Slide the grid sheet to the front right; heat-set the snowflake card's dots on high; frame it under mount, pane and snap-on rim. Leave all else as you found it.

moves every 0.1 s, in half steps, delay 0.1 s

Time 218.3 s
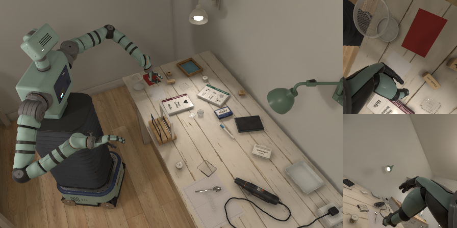C547 R405794477577564504564424486073t513497604i518582605m503582606e294796441 L450839647583554512550418526006t512474604i513447605m505464562e373758677

L502498498
L500492488498494498500
L501486474494486498500t500501500i500499500
L501478460492480496500
L504476450490474496500t500502500i500498500
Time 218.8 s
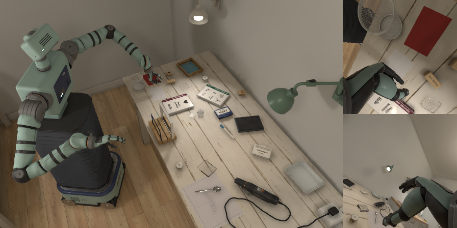C547 R406794477577564504564424486073t513497604i518582605m503582606e294796441 L451838643583554516547418532007t512475604i513447605m505464562e375758675

L506476448490474496500
L506476452490474496500
L504478452490474496500
L504478452488474496500
L504478454488474494500
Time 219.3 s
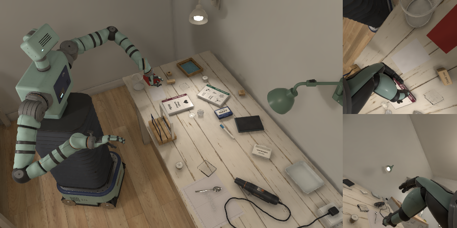C547 R406794477577564504564424486073t513497604i518582605m503582606e294796441 L453832630579553532533420550009t512476605i513445605m505464562e380758670

L502478454488474494500
L502478454486472496500
L501480456486472496500
L501482460486474494500
L501482462486476494500
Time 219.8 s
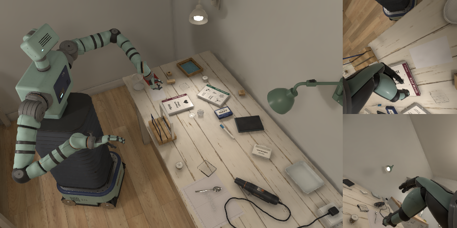C547 R406794477577564504564424486073t513497604i518582605m503582606e294796441 L454827618571554545514426566009t512476605i513445605m505464562e385759664

L501482462486476496500
L501482464486474496500
L499484462486474496500
L497484462486474496500
L499484464484474493500
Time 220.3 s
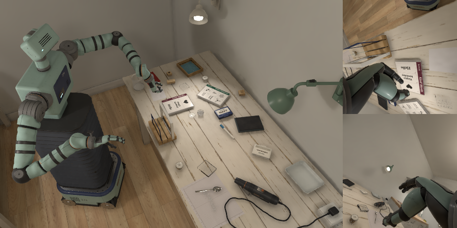C547 R406794477577564504564424486073t513497604i518582605m503582606e294796441 L454823607561558554493436576009t512476605i513445605m505464562e389760657

L499484464484474493500
L497484466484476495500
L497486468484476495500
L497486468486476496500
L497486470486476496500
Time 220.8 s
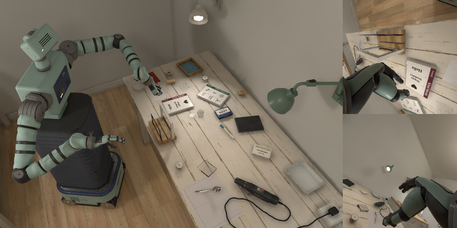C547 R406794477577564504564424486073t513497604i518582605m503582606e294796441 L454820597550563559471448580009t512476605i513445605m505464562e392761651

L497488470484476495500e511498474
L499488470484476495500
L497488470484476495500
L497488470484476495500
L497488472484474495500
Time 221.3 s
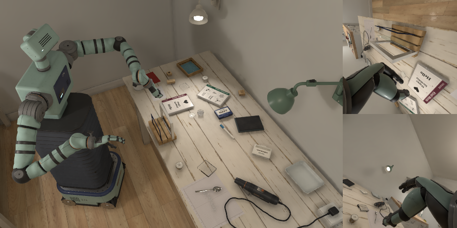C547 R406794477577564504564424486073t513497604i518582605m503582606e294796441 L453818589538570560450461577009t512476605i513445605m505464562e394761644

L495488472482474495500
L495488472482476497500
L497490474484476497500
L497492474484476495500
L495492474484476495500
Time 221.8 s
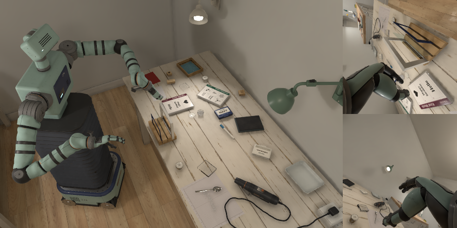C547 R406794477577564504564424486073t513497604i518582605m503582606e294796441 L452816580526579556431475568009t512476605i513445605m505464562e396763638

L495490476484476497500
L495490476484476497500
L495492476484476495500
L495494476484476495500
L495492476484474497500
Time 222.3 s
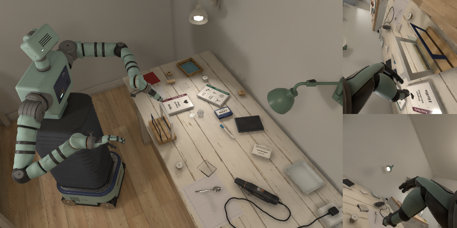C547 R406794477577564504564424486073t513497604i518582605m503582606e294796441 L451814572516586548416487552009t512476605i513445605m505464562e397764631

L495492476484474497500
L495494476484476497500
L495494478484476497500
L495494478484474495500
L495494478484474495500
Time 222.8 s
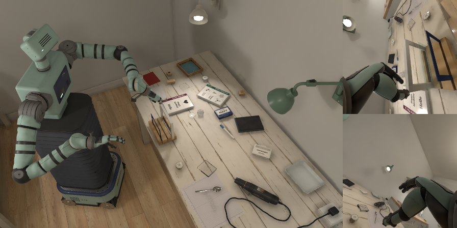C547 R406794477577564504564424486073t513497604i518582605m503582606e294796441 L450813565507592537405495531009t512476605i513445605m505464562e397765625

L493494476484476497500
L493496478486476498500
L493496480486474498500
L493496478484474497500e499498474
L493498480486474498500e499496474
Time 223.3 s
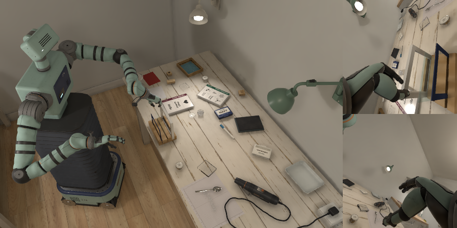C547 R406794477577564504564424486073t513497604i518582605m503582606e294796441 L449813558502597525400500507009t512476605i513445605m505464562e397765618

L493498480486474498500
L493496478484472495500
L493498476484470495500
L491502474484470497500
L491504476484470497500
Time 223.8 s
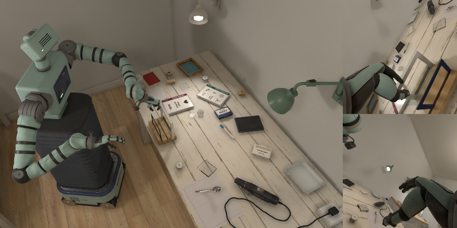C547 R406794477577564504564424486073t513497604i518582605m503582606e294796441 L447814550499599511402502479009t512476605i513445605m505464562e396766610

L493506480486474498500
L492508486490480498500
L494514492494488498500
L496518496496494498500
L496520500
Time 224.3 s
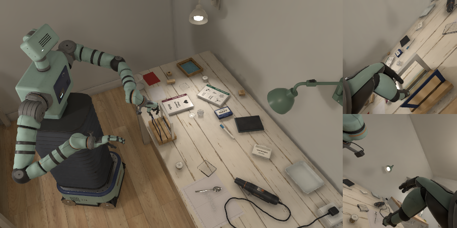C547 R406794477577564504564424486073t513497604i518582605m503582606e294796441 L446817545500600501408500461009t512476605i513445605m505464562e395769604

L498520502
L498510502
hold
hold
hold
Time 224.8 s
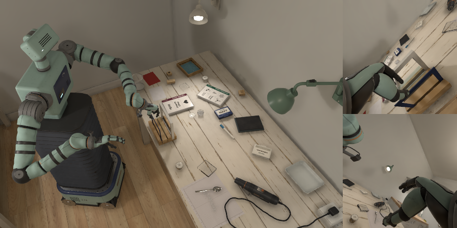C547 R406794477577564504564424486073t513497604i518582605m503582606e294796441 L446821544500600500408500460009t512476605i513445605m505464562e394771604

L498498504
L498498506
hold
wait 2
L500496494500500498500
L500498486500502496500
